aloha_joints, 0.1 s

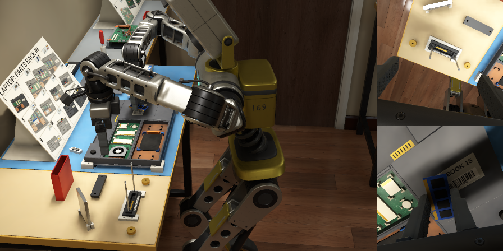R joints 97 54 -89 131 -83 92 -73, 323 -177 78, 0 -1 -100, -50 -87 1, 29. L joints -20 129 41 100 129 -97 33, 381 302 270, 0 0 -100, 0 -100 0, 110. Torso joints 348. Base. Camera 206 1460 1054, -3 -83 -55, -100 6 -3
[-0.353, 2.259, 0.720, 1.737, 2.248, -1.687, 0.577, 1.00, 1.687, 0.946, -1.557, 2.286, -1.449, 1.614, -1.274, 0.26, 0.348, 0.000, 0.000, 0.000]

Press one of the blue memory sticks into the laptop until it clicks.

[-0.353, 2.258, 0.719, 1.737, 2.249, -1.687, 0.576, 1.00, 1.666, 0.709, -1.545, 2.145, -1.460, 1.604, -1.328, 0.00, 0.348, 0.000, 0.000, 0.000]
